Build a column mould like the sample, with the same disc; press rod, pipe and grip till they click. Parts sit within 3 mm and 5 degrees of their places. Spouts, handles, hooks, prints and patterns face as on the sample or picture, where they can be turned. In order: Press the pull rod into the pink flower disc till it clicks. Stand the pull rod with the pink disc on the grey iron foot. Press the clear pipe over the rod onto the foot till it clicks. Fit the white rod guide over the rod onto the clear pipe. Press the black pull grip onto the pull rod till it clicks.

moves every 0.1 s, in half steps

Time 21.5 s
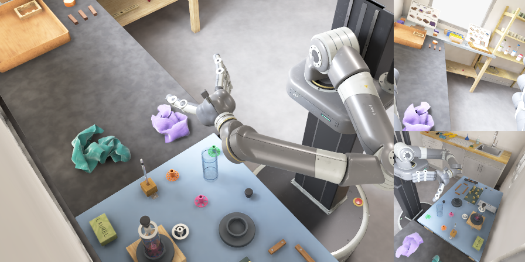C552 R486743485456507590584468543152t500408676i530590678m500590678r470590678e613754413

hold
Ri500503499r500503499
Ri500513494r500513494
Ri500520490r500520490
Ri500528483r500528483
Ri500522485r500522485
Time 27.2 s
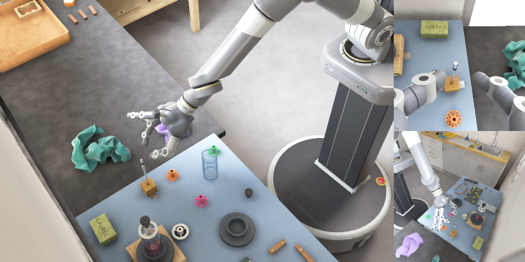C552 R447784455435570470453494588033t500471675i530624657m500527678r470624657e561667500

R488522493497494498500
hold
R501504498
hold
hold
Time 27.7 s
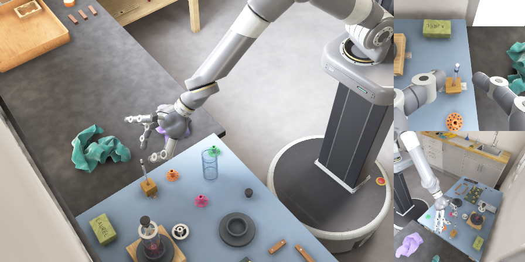C552 R446786455436570469451495587033t500471675i530624657m500527678r470624657e557669503

hold
R497516495t500502500m500498500
R490532490501498498500t500504500m500495500
R484546488
R482548488t500504500m500495500
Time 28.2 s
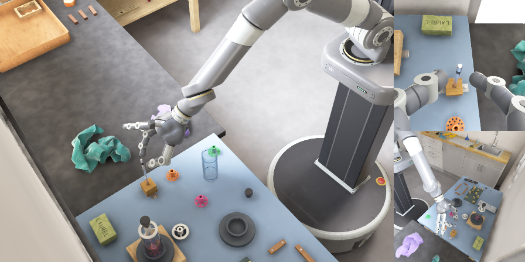C552 R444794453437571468450495586026t500474675i530624657m500523678r470624657e553674501

R486542489t500504500m500495500
R488530493t500504500m500495500
R491518495t500504500m500495500
R495512496t500504500m500495500
Rt500504501m500495500
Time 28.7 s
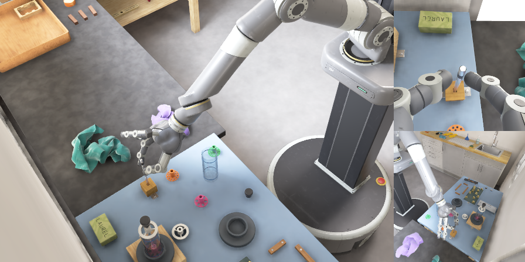C552 R441801451437571468450495587013t500479675i530624657m500516678r470624657e549681498

Rt500504501m500495500
Rt500504500m500495500
Rt500505500m500495500
Rt500506500m500495500
Rt500504498m500493497
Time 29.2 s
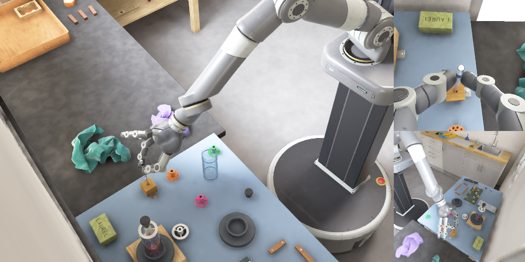C552 R441801451437571468450495587004t500484677i530624657m500511679r470624657e549681498

Rt500514493i500497502m500478488r500497502
Rt500522488i500493506m500464478r500493506
Rt500525486i500491508m500462475r500491508
Rt500525487i500492506m500462476r500492506
Ri500494504r500494504
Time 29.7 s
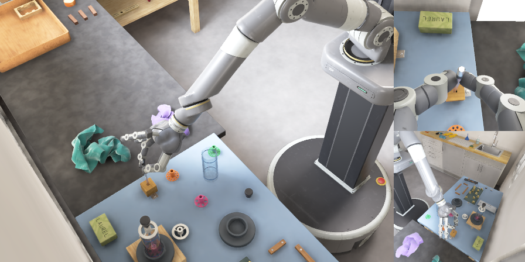C552 R441801451437571468450494587000t500486675i530612667m500509677r470613667e549681498

Ri500495504r500495504
R500496500i500494504r500494504
R500480500i500494504r500494504
R502458501
R504436501498498499500
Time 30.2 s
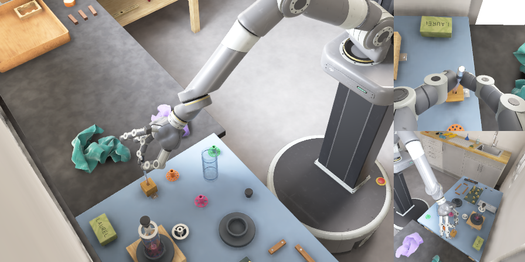C552 R441794451437571468450495586000t500486675i530605672m500509677r470605672e550678500

R511426499498496499500
R531432494500492500500
R555448485500486500500
R576468479501482498500
R590484477501480498500
